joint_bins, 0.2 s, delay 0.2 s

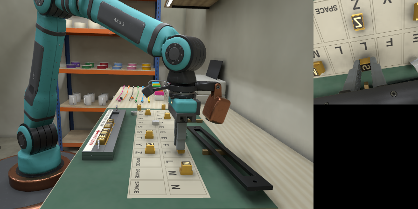R joints 24 16 97 0 67 -43, 728 -299 38, 0 0 -100, -32 95 0, 19. Camera 777 -855 263, -19 96 -22, 98 20 3

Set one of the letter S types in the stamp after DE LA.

126 113 143 128 129 178 0
